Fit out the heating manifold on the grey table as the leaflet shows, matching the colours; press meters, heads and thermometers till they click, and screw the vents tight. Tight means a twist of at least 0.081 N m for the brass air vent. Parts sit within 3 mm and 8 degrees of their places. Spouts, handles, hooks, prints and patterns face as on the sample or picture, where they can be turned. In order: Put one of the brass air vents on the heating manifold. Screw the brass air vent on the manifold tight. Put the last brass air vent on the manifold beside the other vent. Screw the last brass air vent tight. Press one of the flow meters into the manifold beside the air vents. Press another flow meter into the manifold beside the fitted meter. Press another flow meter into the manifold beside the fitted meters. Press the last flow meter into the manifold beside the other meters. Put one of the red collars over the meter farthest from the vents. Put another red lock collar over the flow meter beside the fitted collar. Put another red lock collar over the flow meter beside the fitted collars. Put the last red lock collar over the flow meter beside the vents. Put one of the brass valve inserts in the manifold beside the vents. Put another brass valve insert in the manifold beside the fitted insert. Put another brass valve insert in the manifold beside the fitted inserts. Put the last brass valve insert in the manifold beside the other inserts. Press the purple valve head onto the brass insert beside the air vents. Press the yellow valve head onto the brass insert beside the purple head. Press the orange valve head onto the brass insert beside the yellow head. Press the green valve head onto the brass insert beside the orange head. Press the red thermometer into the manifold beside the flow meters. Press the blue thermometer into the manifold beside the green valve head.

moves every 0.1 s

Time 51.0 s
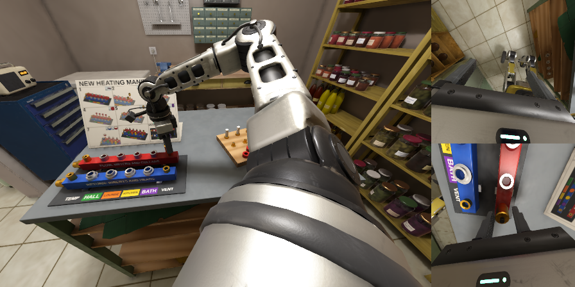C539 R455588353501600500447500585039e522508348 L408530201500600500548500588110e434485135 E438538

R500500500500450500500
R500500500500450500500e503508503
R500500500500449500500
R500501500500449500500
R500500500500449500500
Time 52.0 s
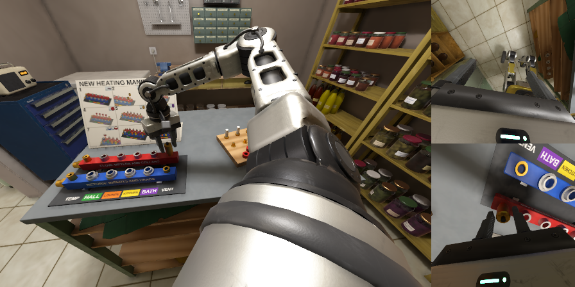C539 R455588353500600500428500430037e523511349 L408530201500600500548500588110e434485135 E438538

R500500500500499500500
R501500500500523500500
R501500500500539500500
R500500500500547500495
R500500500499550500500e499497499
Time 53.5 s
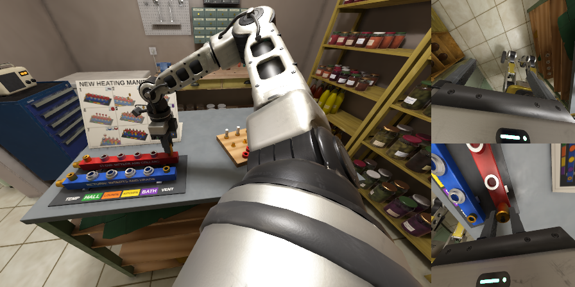C539 R455588353501600500509500600027e520503346 L408530202500600500548500588110e434485135 E438538

R497500502500527500500
R497500502500515501500
R497500502500507501500
hold
hold
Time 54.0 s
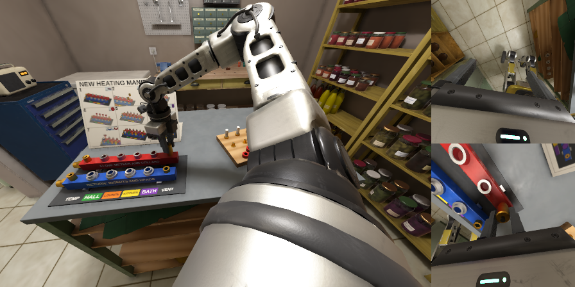C539 R455588353501600500530500596027e520502346 L408530202500600500548500588110e434485135 E438538

R497500502500513500500
R497500502500527500500
R497500502500537501500
R498500503500543501500
R498500502500547500500
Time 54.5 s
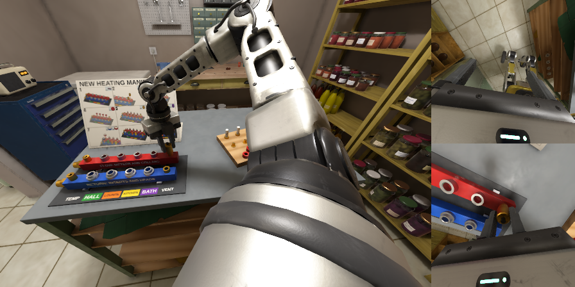C539 R455588353500600500578500563027e518499344 L408530202500600500548500588110e434485135 E438538

R500500501500549500500
R500500500500549500500e495492495
R500500500500548500500
R500500499499539500500
R499500499499527500500e501502501
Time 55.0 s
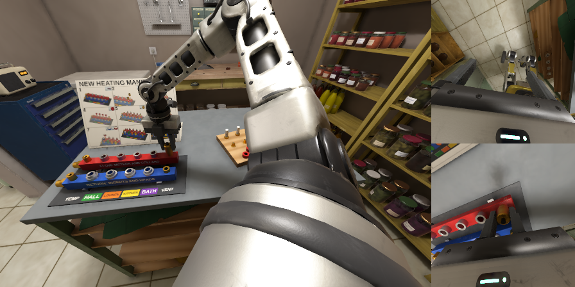C539 R455588353500600500600500490027e515494341 L408530201500600500548500588110e434485135 E438538

R499500500500516500500
R499500500500508500500
R499500500500504500500
hold
hold
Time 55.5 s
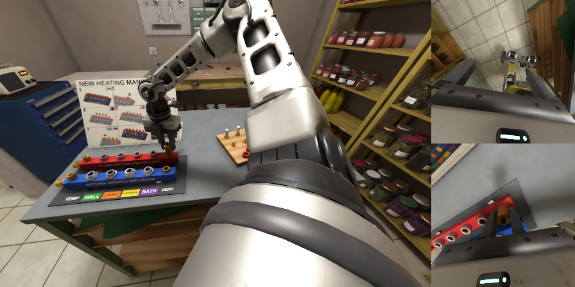C539 R455588353500600500598500480027e515495342 L408530202500600500548500588110e434485135 E438538

R499500500500514500500
R499500500500529500500e499498499
R499500499500540500500e501501501
R498500499500544500500e501501501
R498500500500538500500e501502501
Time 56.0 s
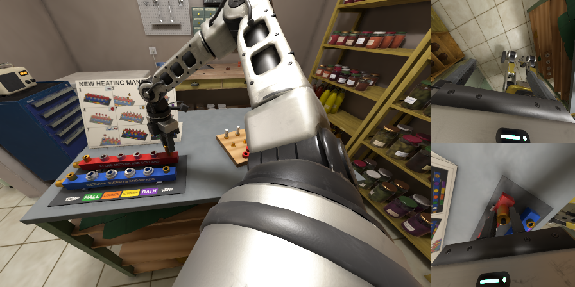C539 R455588353500600500571500429027e515495342 L408530202500600500548500588110e434485135 E438538

R498499500500528500500
R497499500500516500500
R498499501500507500500
hold
hold
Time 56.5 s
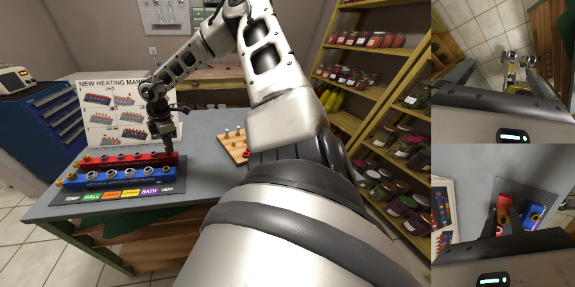C539 R455588353501600500556500417026e515495341 L408530202500600500548500588110e434485135 E438538

R498499501500489501513
R498499501500474501500
R498500500500461500500
R500501500500454500500
R500500500500451500500e508512507
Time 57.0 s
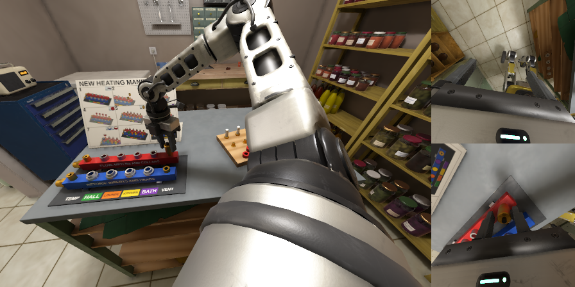C539 R455588353500600500594500465039e517498343 L408530202500600500548500588110e434485135 E438538

R500500500500451500500
R500500500500451500500
R500500500500451500500
R500500500500451500500
R500500501500451500500
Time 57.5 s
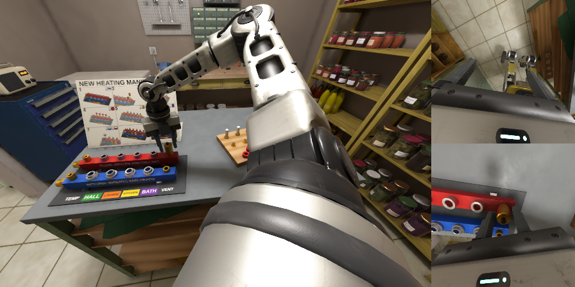C539 R455588353501600500584500554039e520503346 L408530202500600500548500588110e434485135 E438538

R500500500500451500500e505511505
R500500500500451500500
R501501500500451500500
R500500500500450501500
R500500500500450501500
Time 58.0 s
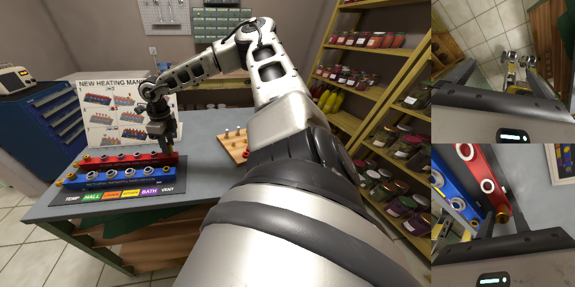C539 R455588353500600500507500600039e522507348 L408530202500600500548500588110e434485135 E438538

R500500500500451500500
R500500500500451500500
R500500500500451500500e502506502
R500500500500451500500
R500500500500452500500
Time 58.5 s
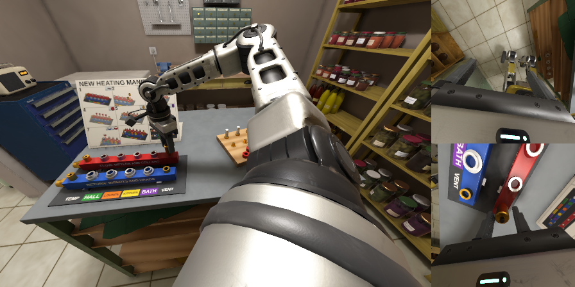C539 R455588353500600500425500566039e523510349 L408530201500600500548500588110e434485135 E438538

R500500500500462500500
R500500500500476500483
R500500500500499500500e501503501
R500500500500521500500
R499500500500537500500
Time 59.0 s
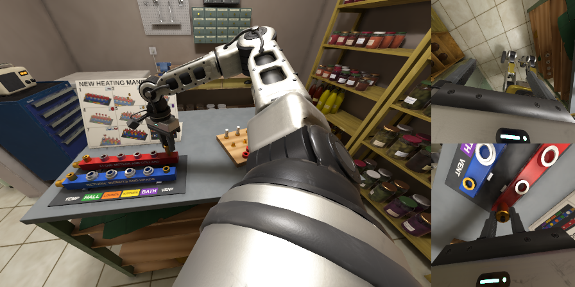C539 R455588353500600500419500559027e523511349 L408530202500600500548500588110e434485135 E438538

R498500500500545500500
R498500500500549500492
R497500500500550500500e498496499
R497500501500551500500
R498500501500549500500
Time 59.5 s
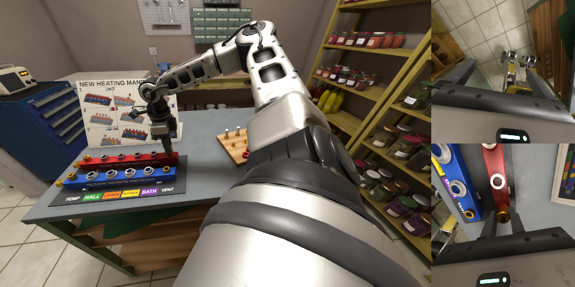C539 R455588353500600500493500600027e522508348 L408530202500600500548500588110e434485135 E438538

R499500502500540500500
R500500502500529500500
R500500502500518500500
R499500502500510500500
R499500502500505500504
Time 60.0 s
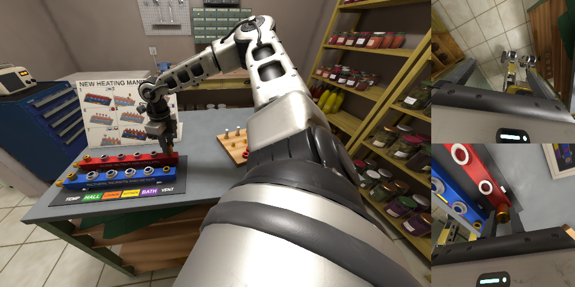C539 R455588353500600500527500596026e522506348 L408530202500600500548500588110e434485135 E438538

hold
hold
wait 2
R500500502500502500511
hold
hold
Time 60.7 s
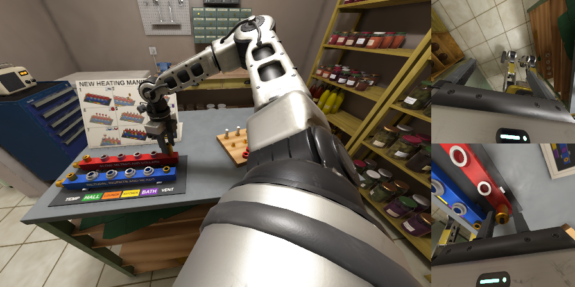C539 R455588353500600500529500596037e522506347 L408530201500600500548500588110e434485135 E438538

hold
R500496500
R500488500
R500479500
R502471500500501500500e510496498
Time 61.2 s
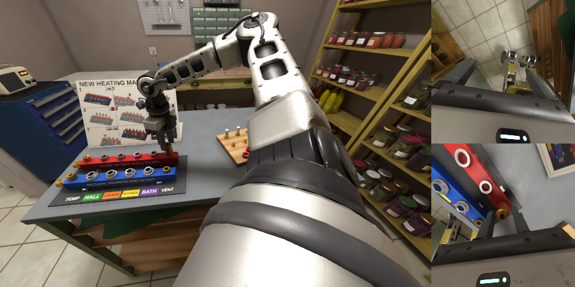C539 R455585353500600500529500596037e523505347 L408530201500600500548500588110e434485135 E438538

R511472504500503501504
R524481510501507501500
R536491514501510502500
R544497517501512502500
R546501517501513502500
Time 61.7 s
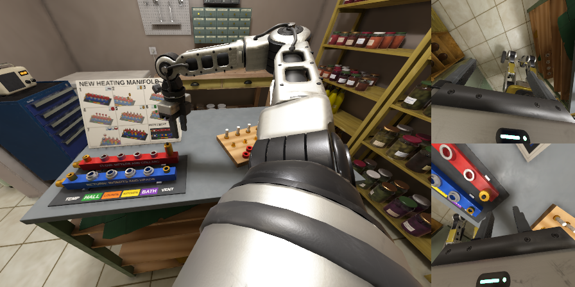C539 R470574359497600501543500591041e542512347 L408530201500600500548500588110e434485135 E438538

R543503516501512502500
R540504515501511501500e528582494
R542505516501512501500e518581487
R548505519502514501500e519561480
R553504520502515501500e523538477
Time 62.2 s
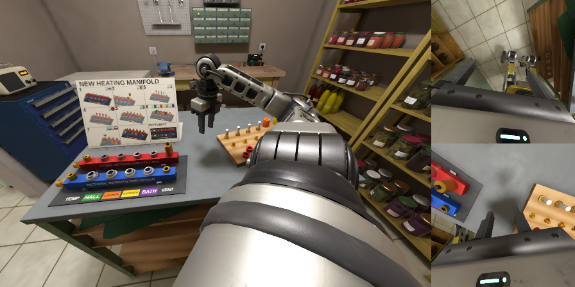C539 R490576366493600504560501580041e558551341 L408530201500600500548500588110e434485135 E438538

R553504520502515501500e525521477
R552504520503515501500e526511477
R552503520503514500500e526503478
R552502520503514500500e524499479
R552502520503514501500e520501480
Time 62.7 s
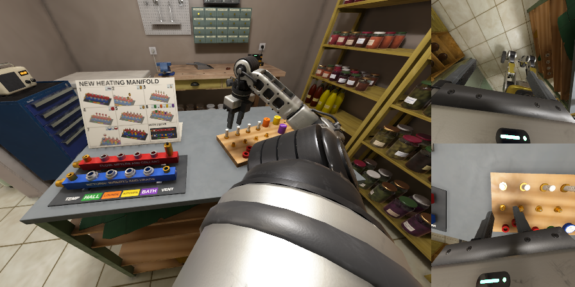C539 R521578378492599511581500558041e572557328 L408530202500600500548500588110e434485135 E438538

R551503520503514501500
R551503520503514501500
R551503520503514500500
R551503520503514500500
R550503520503514500500
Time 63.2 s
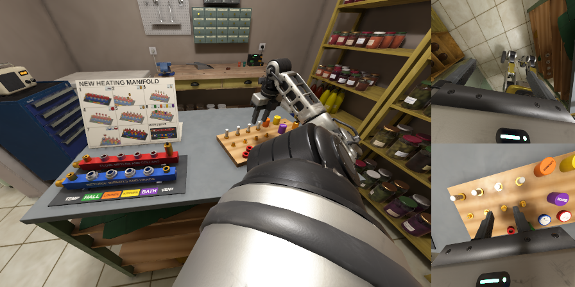C539 R549579388493598518594500535041e577560320 L408530201500600500548500588110e434485135 E438538

R550503520503514500500
R551503519503514500500
R551503519503514500500
R551502520504514500500
R550502520504514499500e497494507
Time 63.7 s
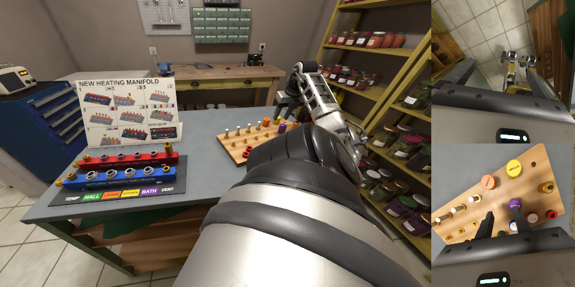C539 R577581398497597524600501509041e579558320 L408530201500600500548500588110e434485135 E438538

R548503519503514499500
R544504518503513499500
R539504516503511499500
R533505514503509499500
R522506510502506499500
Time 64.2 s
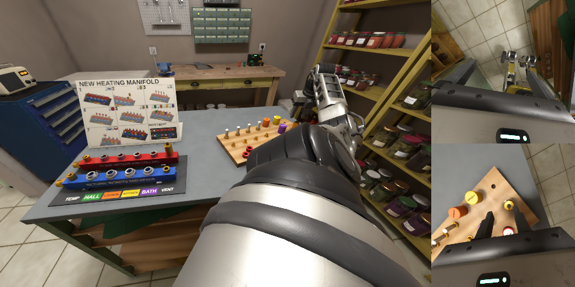C539 R600584406503596528599500487041e577552325 L408530202500600500548500588110e434485135 E438538

R511506506
R503503503501501499500
R500501501
hold
hold
hold
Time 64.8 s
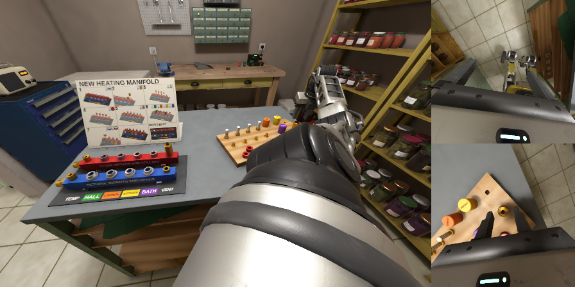C539 R603585408505596529599500484041e576551326 L408530201500600500548500588110e434485135 E438538

hold
R499506501
R499513502
R499519502
R499522501
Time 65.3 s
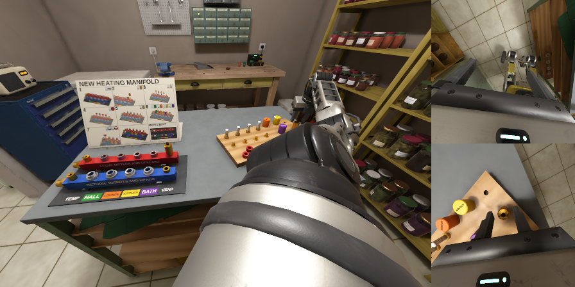C539 R602592408505596529599499484041e576553326 L408530202500600500548500588110e434485135 E438538

R500519500
R500513499
R500506500
hold
hold
hold
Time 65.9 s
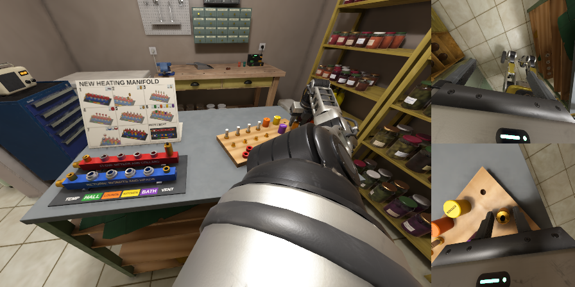C539 R602596408505596529599500484041e575555325 L408530202500600500548500588110e434485135 E438538

R500500500500500500480
hold
hold
hold
R500495500500500500494
R500487500
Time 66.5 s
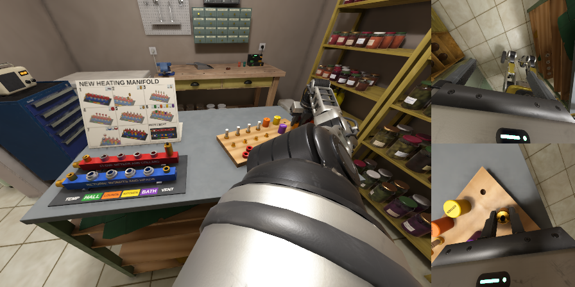C539 R602596408505596529599500484026e575555325 L408530201500600500548500588110e434485135 E438538

R499476500
R499467499
R492467496500499500500
R479475490500497500500e504507493
R466485482500495500500
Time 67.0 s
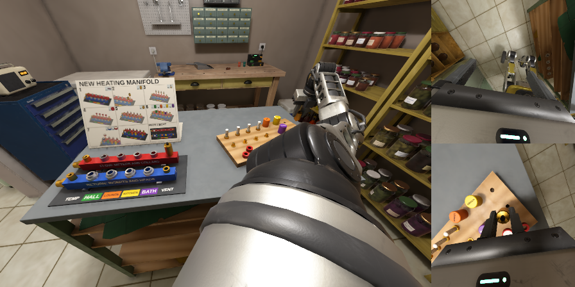C539 R598581406504595529599500486026e577552324 L408530201500600500548500588110e434485135 E438538

R457494477500494501500
R452499474499493501500
R450501474499493501500
R450501474500493501500
R449501474500493501500
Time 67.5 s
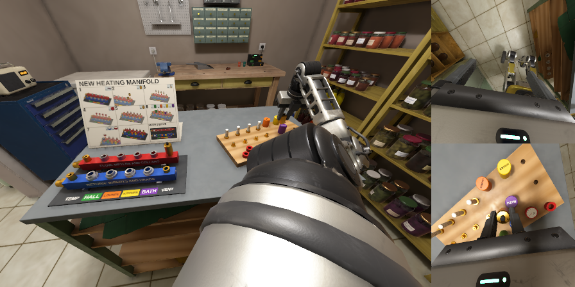C539 R573579393501595530600499498026e579564315 L408530201500600500548500588110e434485135 E438538

R449501473499493501500e503507489
R449501473499493501500e503503492
R450501473499492501500
R449500474499492501500e501500499
R449500474500493500500e503493502
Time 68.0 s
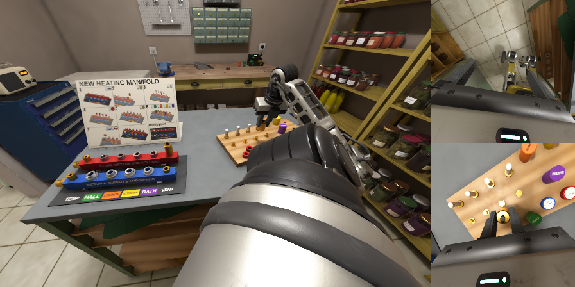C539 R549580380497595530599500510026e580566311 L408530202500600500548500588110e434485135 E438538

R449501473500493500500e500494506
R449501473499493501500
R449500474499493501500
R449500474499493501500
R449500474500493501500
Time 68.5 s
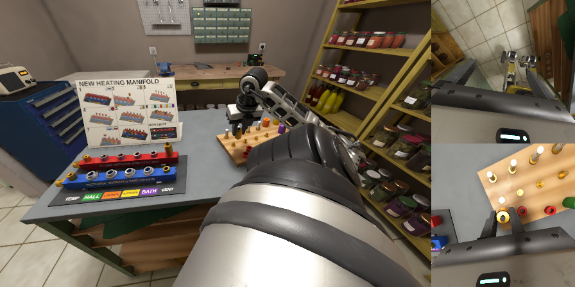C539 R519580365494596529597499524026e577563319 L408530201500600500548500588110e434485135 E438538

R448500474500493501500
R448500474499492501500
R449500473499492501500
R449500473500493501500e475461535
R449500473500493501500e467453535
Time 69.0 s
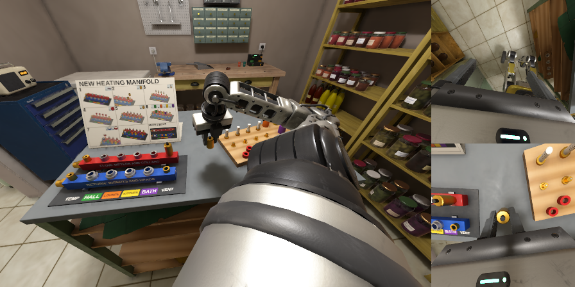C539 R491580351489595528593500537026e566549336 L408530202500600500548500588110e434485135 E438538

R450500473499493500500
R451500474499493500500
R453500476499494501500e449443518
R457501478500494501500
R461503480500495501500
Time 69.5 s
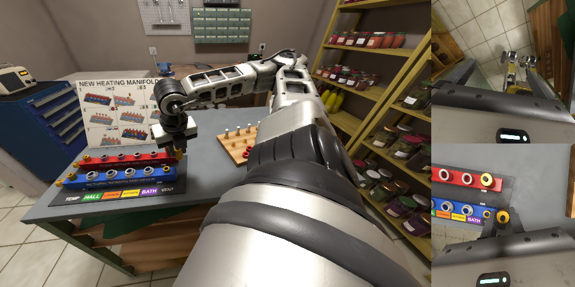C539 R466581338487596526588499548026e540519349 L408530201500600500548500588110e434485135 E438538

R470505484499496501500
R481507490
R491506496
R497502499500499501500
hold
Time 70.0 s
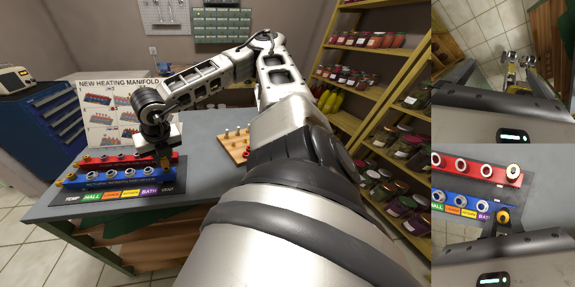C539 R457584333485596525586500552026e528512349 L408530201500600500548500588110e434485135 E438538

R500499500500500500500
hold
hold
hold
R499501500
R499503500
